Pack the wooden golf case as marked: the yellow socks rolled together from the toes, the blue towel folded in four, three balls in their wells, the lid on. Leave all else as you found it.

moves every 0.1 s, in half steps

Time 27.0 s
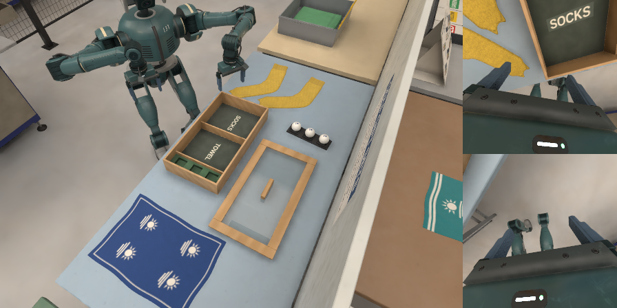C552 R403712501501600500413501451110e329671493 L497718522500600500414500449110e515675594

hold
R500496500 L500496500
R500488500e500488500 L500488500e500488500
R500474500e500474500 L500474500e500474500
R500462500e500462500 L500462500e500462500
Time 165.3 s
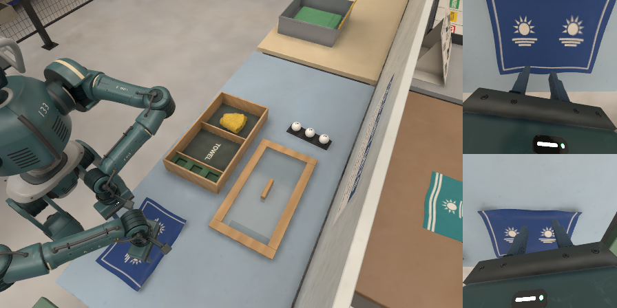C552 R432730332500600500469500405048e366660300 L404731361511599493436502423039e439656425

R515504531500532500500 L458504487494468497503e484506461
R512504521500524500500 L469504490495476496500
R507502512500514500500 L481502495499486498500
R504498507 L491498496499494498500
L498502501500498500500
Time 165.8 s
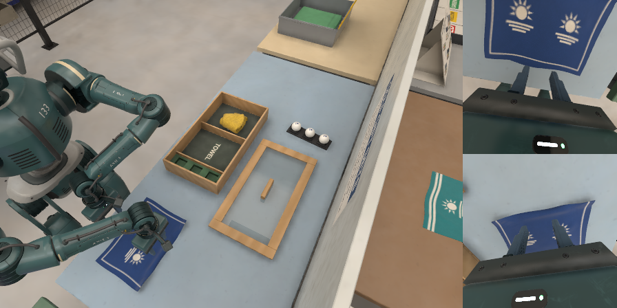C552 R435731337500600500452500412048e369661304 L396731358516598492452500412042e436657418

R500502500500500500500
L500500500
R499504498 L500502500
R496522500502502503500 L502522499498500497500
R494544501505502509500e505520513 L504544500495502491500e496516493
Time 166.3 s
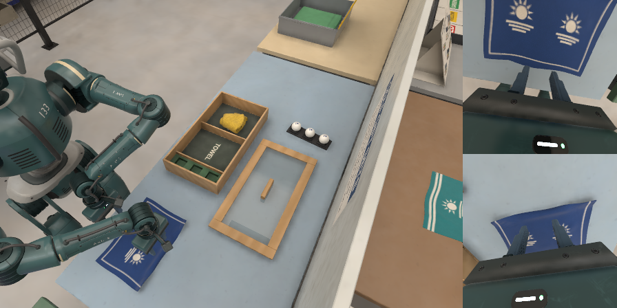C552 R435733337499600500451500413048e370663304 L397733358516598491452500412042e436659417

R495556503506502510500 L504556500494504490500e491524489
R495558503505502509500 L504560502495504491500e493528492
R495552503503502505500 L501552502495502496500e495526496
R498540501 L502538499e497520499
R500532500 L500532500
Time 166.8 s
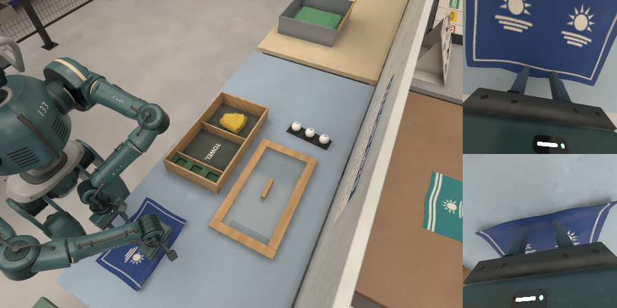C552 R433747337492600504450500414048e371670309 L397747358522597487450500414042e434665416

R500530500 L500530500
R502518499 L500518500
hold
R499510498501500502500
L501512502501500502494
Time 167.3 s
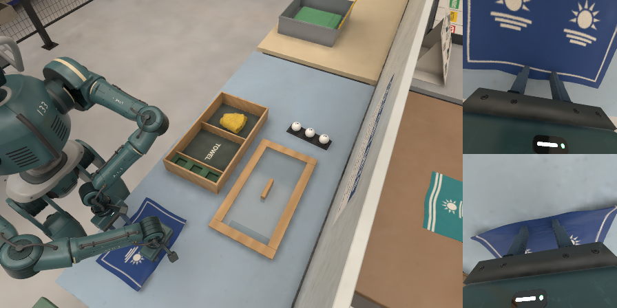C552 R434750338493600505450500413048e371672310 L397750358523596486450500414042e433667415

hold
hold
hold
L501512502502500499495
hold
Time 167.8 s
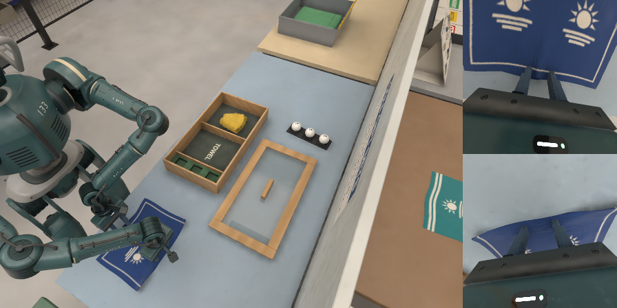C552 R434750338493600505450500413048e371672310 L397750358523596486450500414032e433667415

hold
hold
L501512502501500502494
hold
hold
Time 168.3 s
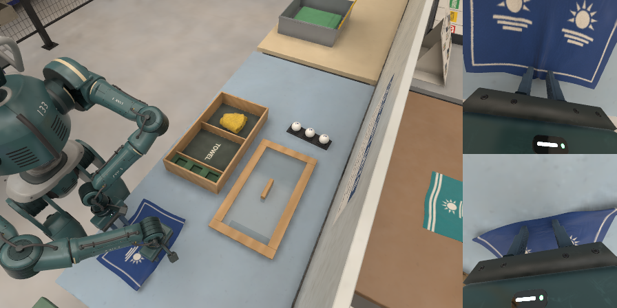C552 R434750338493600505450500413048e371672310 L397750358523596486449499414026e433667415

hold
L502512503503498501495
hold
hold
hold
L502512503501500502494
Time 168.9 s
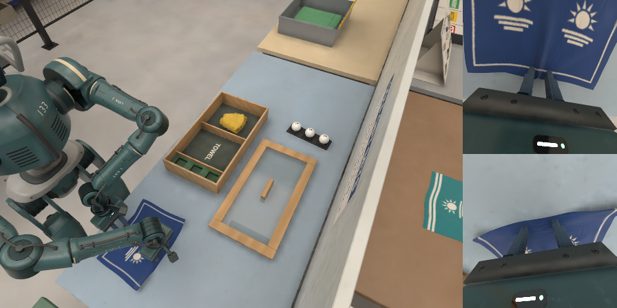C552 R434750338493600505450500413048e371672310 L397750358523596486450500413022e433667415

hold
L500512504503500501500
hold
L502512503503500501495
hold
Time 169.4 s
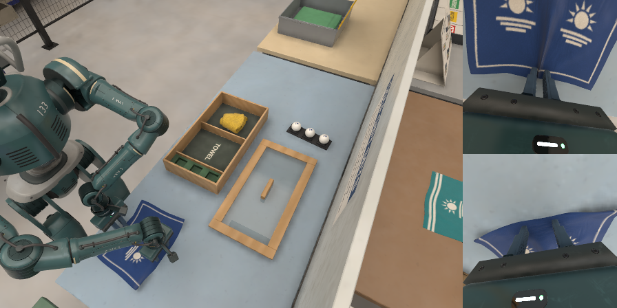C552 R434750338493600505450500413048e371672310 L397750358523596486450499414013e433667415

hold
hold
R499510498498500501490 L502512503503500501494
R499510498498500501490 L502512503503500501494
R497510499499500503490
R496510498501500502490
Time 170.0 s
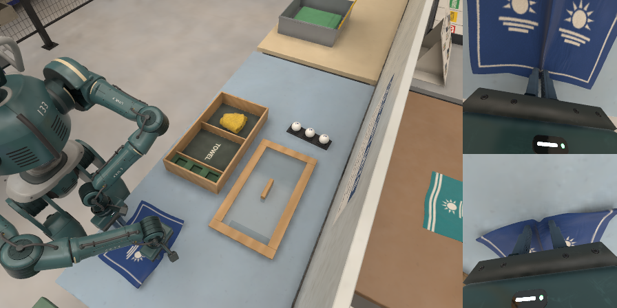C552 R434750338493600504450500413034e371672310 L397750358523597487450500414007e433667415

R498510497501500502490
R498510497499500503490
R497510499498500501490
R497510499500500500490
R499510498501502502492
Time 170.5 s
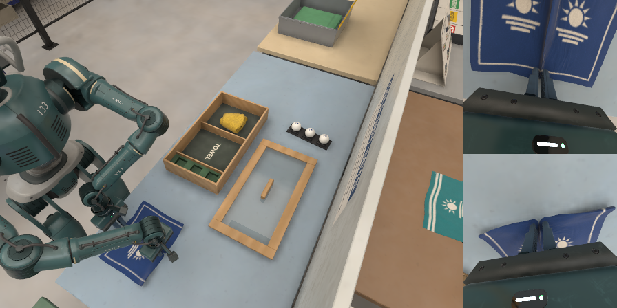C552 R434750338493600504450500413011e371672310 L397750358523597487450500414007e433667415

R499510498499502503494
hold
hold
hold
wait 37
R498504497 L501506502
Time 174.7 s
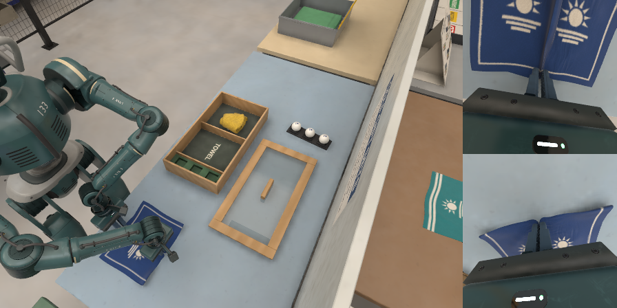C552 R434750338493600504450500414003e371672310 L397750358523597487450500414006e433667415

R498494497 L501496502
R499480498 L501482502
R500466500 L500468500
R500458500 L500460500
R500456500 L500456500
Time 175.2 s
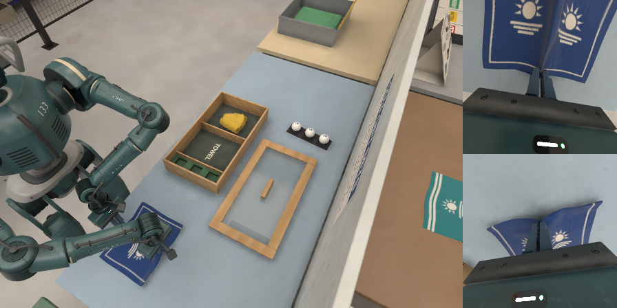C552 R433742337492600504449500414003e371669308 L397743358522597487450500414005e434664416

R500466500 L501466502
R500484500 L500484500
hold
hold
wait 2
R499476498e499480494 L499478498e498480497
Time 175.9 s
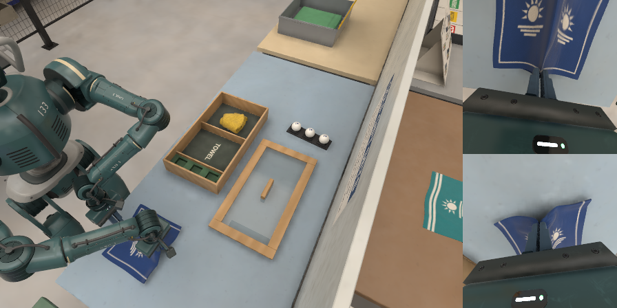C552 R433739337492600504449499414003e371667307 L397739358522597487450500414005e435661417

R497452495e495468487 L497454495
R492438482e487464477 L490440483
R482442469e477468467 L482440469501500502500
R469448446501498502500e463470455 L468448444504498507500
R458460427502498503500e449478446 L457462425506498510500
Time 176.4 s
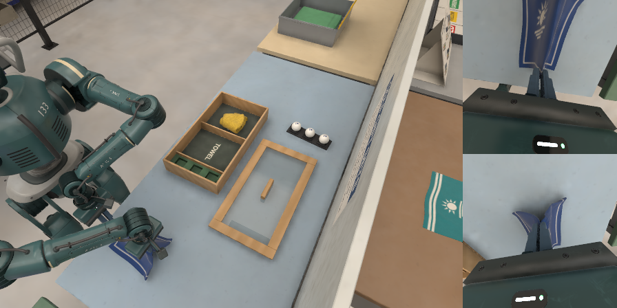C552 R429725331492600504450500413003e366658300 L393725351520597488450500413005e432654411

R451468415502498503500e443478445 L450470413507498512500
R451478418502498503500 L450478416506498510500
R462482434502500503500 L461484432505500509500
R474488455502500503500 L473490453503500505500
R488494479 L487494477
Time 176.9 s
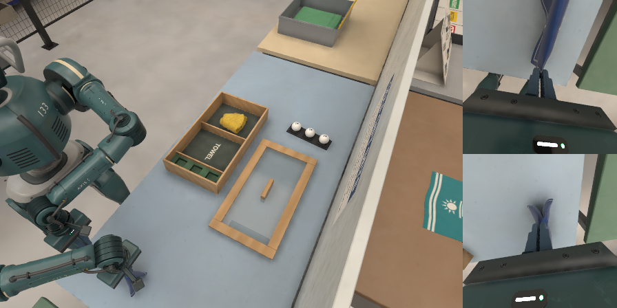C552 R418718312489599506451500413003e353655288 L382719332511599495451501413005e420655396

R496498493 L496498493498500501500
hold
hold
hold
hold
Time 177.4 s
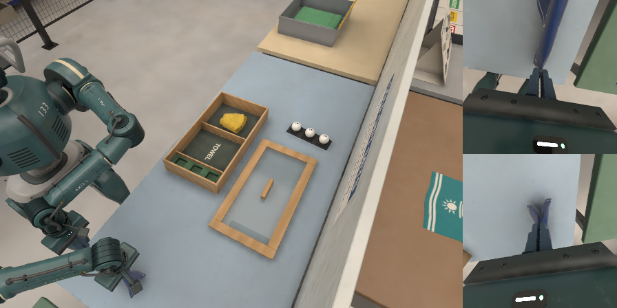C552 R418718311489599506451500413003e352654288 L381719331511599494451500413005e419655395

hold
hold
B500501500
B500503500
B500506500
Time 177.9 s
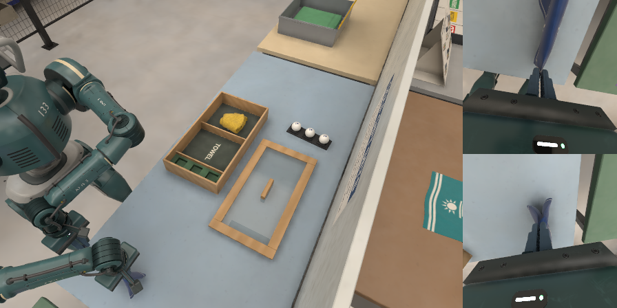C552 R418718311489599506451500413003e352654288 L382719332511599494451500413005e420655396

B500509500
B501512500
B501515500
B501518500
B500520501
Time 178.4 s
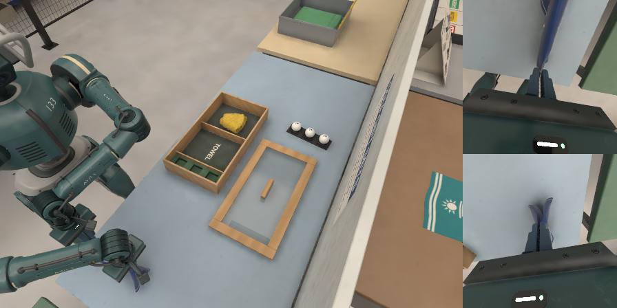C552 R422718317489599506451500413003e356654294 L386719338511599494451500413005e423655402

B501522501
B501525500
B501527500
B501529500
B501531500
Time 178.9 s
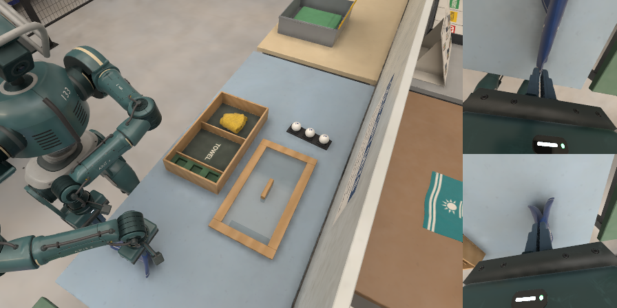C552 R429718329489599506451500413003e364654306 L393719350511599494451500413005e431655414

B501533500
B501534501
B501535501
B502536500
B502538500
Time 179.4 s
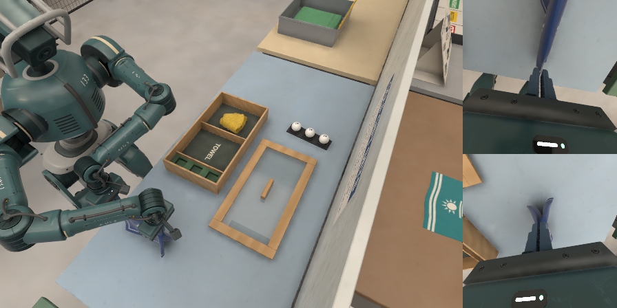C552 R439718345489599506451500413003e374654322 L403719366511599494451500413005e441655430

B501539500
B501539501
B502539501
B502540500
B501540500
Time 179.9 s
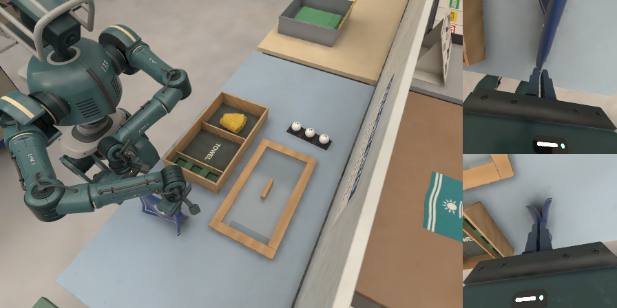C552 R451718364489599506451500413003e386654341 L415719384511599494452500413005e452655448

B501539501
B501538501
B502538500
B502537500
B501536500
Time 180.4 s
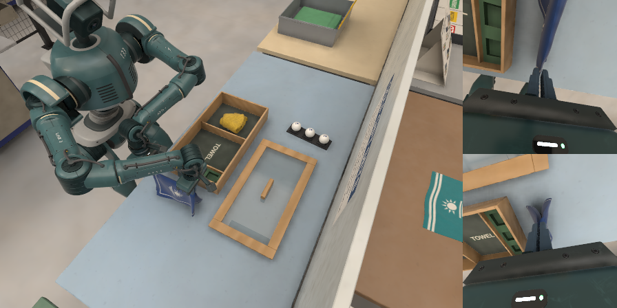C552 R462718382489599506451500413003e397654358 L426719402511599494452500412005e463655466

B501535501
B501533501
B501531500
B501530500
B501528500
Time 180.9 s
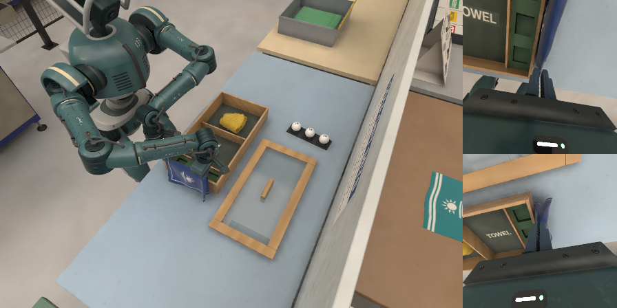C552 R472718397489599506452500412003e406654374 L435719417511599494452500412005e473655482

B501525500
B501523500
B501521501
B501518501
B501515500
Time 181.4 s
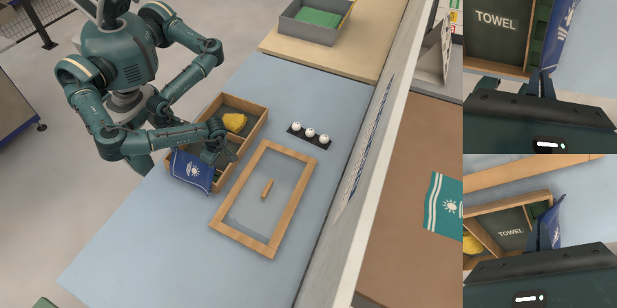C552 R478718408489599506452500412003e413654384 L442719428511599494452500412005e479655492

B500513500
B500510500
B500507500
B500504500
hold
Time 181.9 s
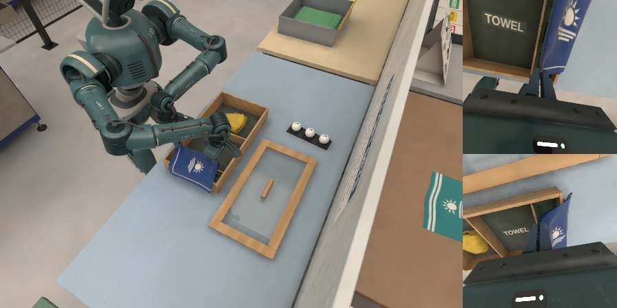C552 R481718412489599506452500412003e415654388 L444719432511599494452500412005e481655496

hold
hold
hold
hold
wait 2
R508516518 L508516518
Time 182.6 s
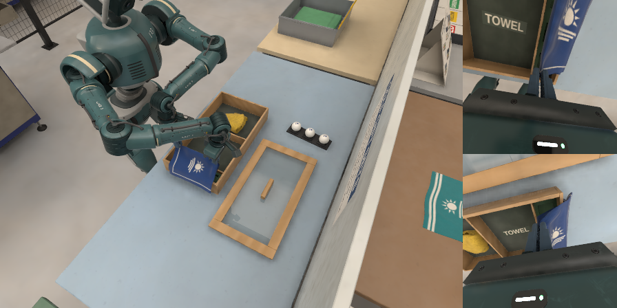C552 R481718412489599506452500412003e415654388 L444719432511599494452500412005e481655496

R516534537 L517534538
R523548552 L525546552
R525550557498500501500 L527550556499502503500
R527550556492500502500 L525550557494502506500
R528548553485500506500 L526548554488500507500
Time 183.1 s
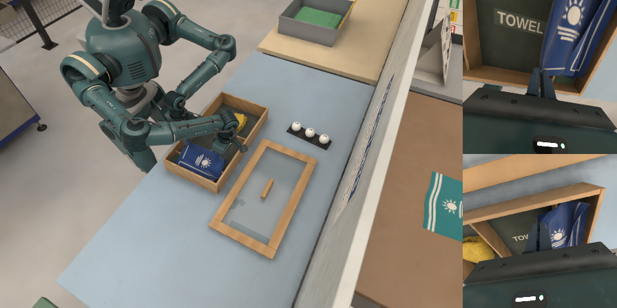C552 R487731426487599502452496413003e425661396 L451732446508599490451496413005e491661508

R528544553483500510500 L528544553484498509500e544520576
R529540555484500509500 L528540553483500510500
R528532549485500506500 L524532551487500510500
R527526547489500504500 L523526549491500508500
R526522545490500503500e534510568 L524520546491500505500
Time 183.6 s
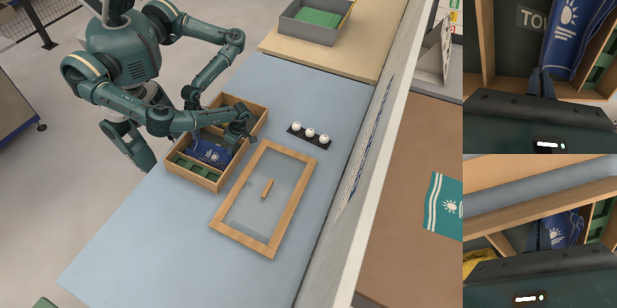C552 R495741440480597489452481414003e439667416 L458741460501597478452481414005e500667529

R526518545493500504500 L525518543493500504500
R524514542495500503500 L523516540495500503500
R519512537497500502523 L520512535495500503521
R512506521 L512506521
R504502507497500499500 L504502507
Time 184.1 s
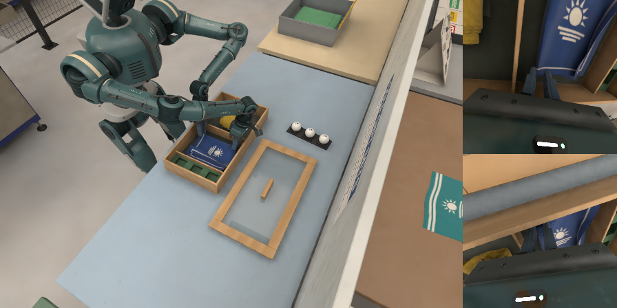C552 R500744448478596485453476415018e444670431 L463745469499596473453476415020e503668543

L500500500500500500500
hold
hold
hold
hold
R505474504503500498500 L503476505502500499500e503474498
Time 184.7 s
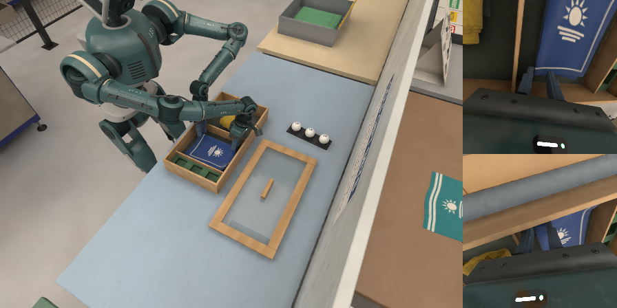C552 R500744448478596485453476415026e444670432 L463745469499596473453476415026e503669544

R505450504505500497500 L508450514505500497500e506456503
R495436491509500495500 L513436523509500495500
R482434473513500495500 L518434531512500493500
R472434447517500493500e458454402 L525436539516500491500
R460438430517500490500 L530442545519500489500
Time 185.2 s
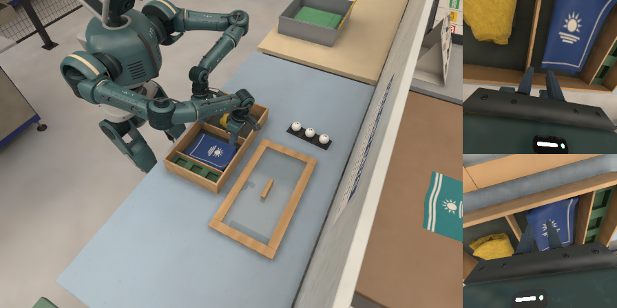C552 R497727443483598494452487413026e439660415 L468728476504598482452486414026e505655547

R451446427519500489500 L540450542519500489500
R447454427517500490500 L552460535516502488504
R440466426509494488500 L577476523505506485500
R436476428498490485500 L599490513493512483508
R436484435495488482500e408484435 L609502505487514485500
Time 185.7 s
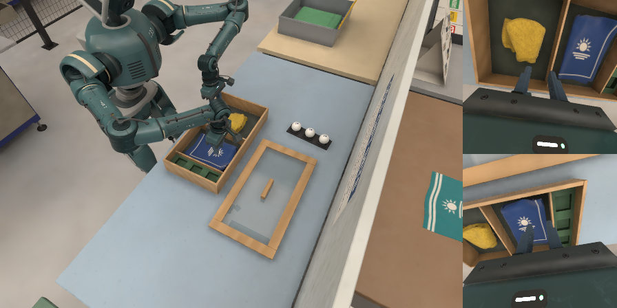C552 R482716423496600504455501411026e417654389 L485719484516598489447499415035e504647558

R436490440493488483500e407482445 L615508499487512485503
R435494443494488485500 L612512494487512485500e493508545
R435496443494490485500 L612512494487512485504e494506533
R436494444496490484500 L610512495487512485500e495510531
R433494444496490484500 L613514496486512483504e495516524
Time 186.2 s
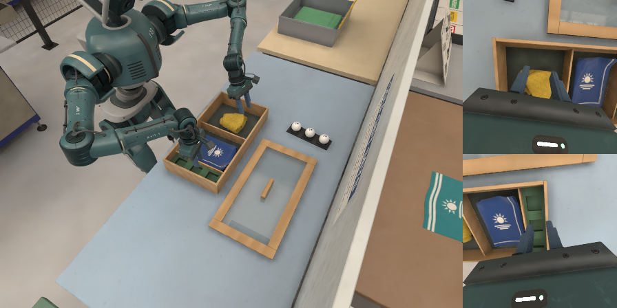C552 R464714407512599498465503406026e389652377 L516722483527593475437497422042e503650570

R435494443494490485500 L613512496486512483500e497514518
R435494443493488483500 L613510496487512485504
R435492443495488482500 L613510496487512485500
R436494444496490484500 L610510495485512486503
R436494444494490485500 L610510495485512486500
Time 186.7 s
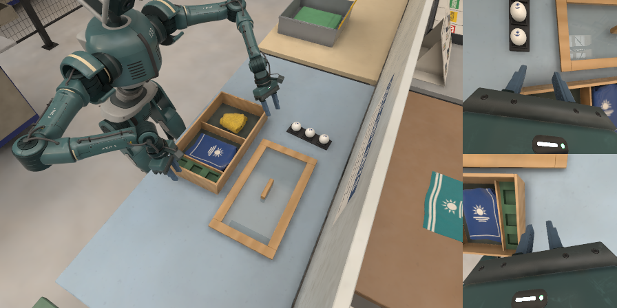C552 R446712391528596495475502403026e358654376 L547725483536585460428498431053e502655572

R436494444494490485500 L612512494487512485504e504524479
R440492447496490484500 L604510493487512485500e505522472
R446494455497492486500 L591508494488510486500
R462496469498494492500 L564504496492506491500
R480498481498496497500 L535504496494502494500
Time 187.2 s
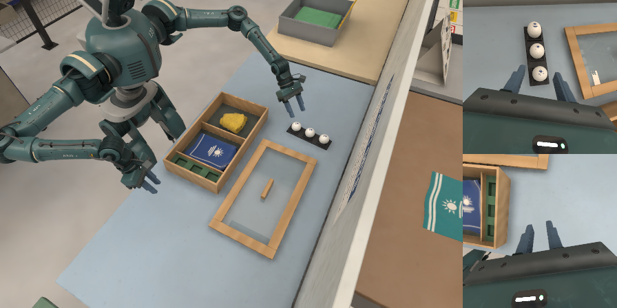C552 R431710379541591494483501401026e334655384 L572728483541575448421500438057e503662565

L513502495
L503502498500500500500
R500500500
hold
hold
hold
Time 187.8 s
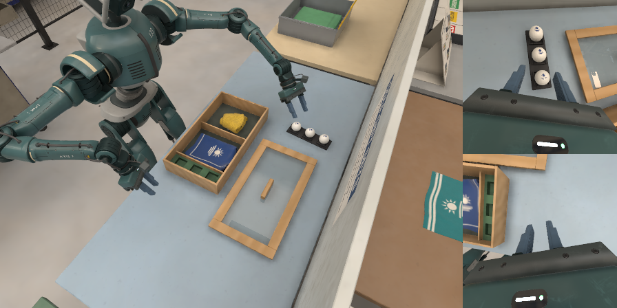C552 R430710378541591493484500401026e333655385 L574728482541574447421500438057e503663564

L495524487500504500500
L492548474500508500500
L493558476500508500500
L496552484500506500500
L498548492
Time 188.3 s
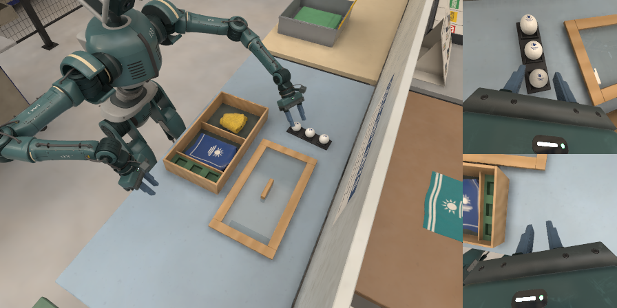C552 R430710378541591493484500401026e333655385 L572739478538575445418500443057e503671559

L501540497
L501524502
L500508500
hold
L500500500500500500460
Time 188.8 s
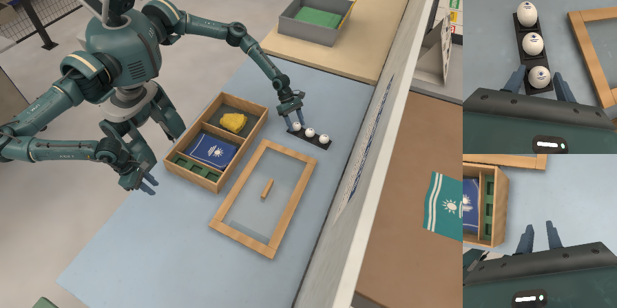C552 R430710378541591493484500401026e333655385 L572745477538575445418500443057e502675557

L500500500500500500460
L500500500500500500460
L500500500500500500460
L500500500500500500490
L500500500500500500490
L500500500500500500490
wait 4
L500474500
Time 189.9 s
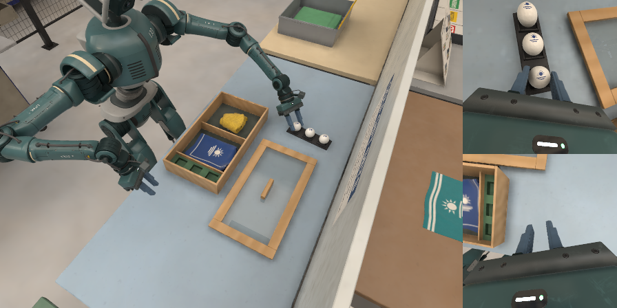C552 R430710378541591493484500401026e333655385 L572745477538575445418500443041e502675557

L500446500e507460517
R498500501 L495420499e508444526
L483410494e509442525
L468422488508506502500e506444515
L455444482516512504500
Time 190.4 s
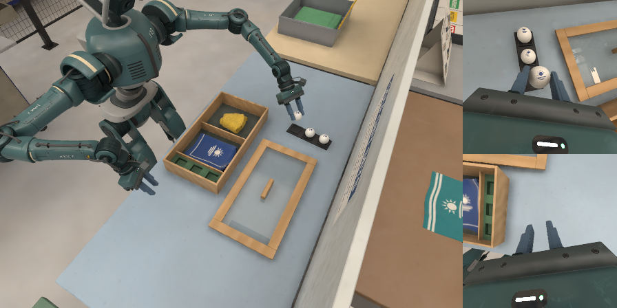C552 R430710378541591493484500401026e333656385 L569725476537576446417501444041e504661562

L443468477523518508500
L435486475526522508500
L429496472526522508500
L424500472528522509500
L420504469528522509500
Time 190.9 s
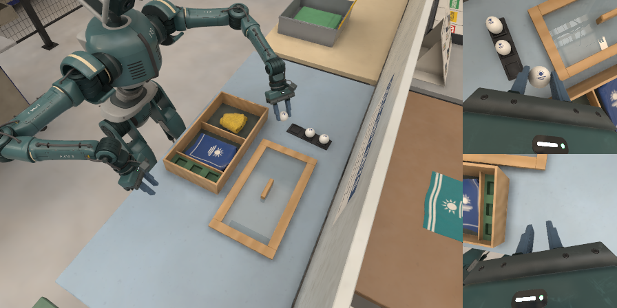C552 R430710378541591493484500401026e333656385 L551721469522589460408505462041e505654556

L422504468528522509500e499482450
L420506469528522509500e497478442
L421504471526522508500
L421502471528522509500
L424500472528522509500
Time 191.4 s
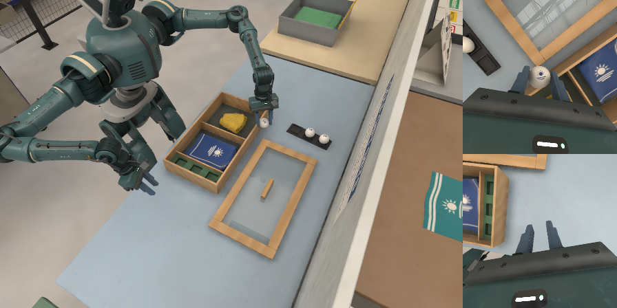C552 R430710378541591493484500401026e333656385 L529722460508598482402505483041e504650540

L427502473526520508500
L433502476523518508500
L452500481517514506500
L471500489511508503500
L488500495
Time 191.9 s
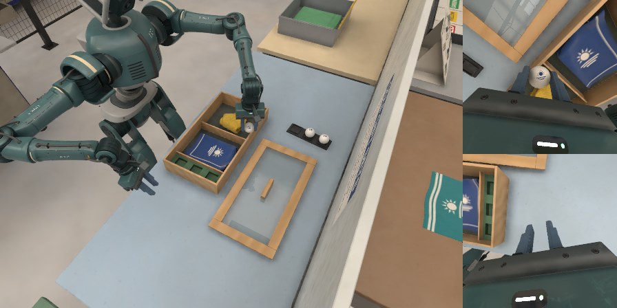C552 R430710378541591493484500401026e333656385 L514722454500600500400500498041e500650527

hold
hold
hold
B500501497
B499502487
B499504472
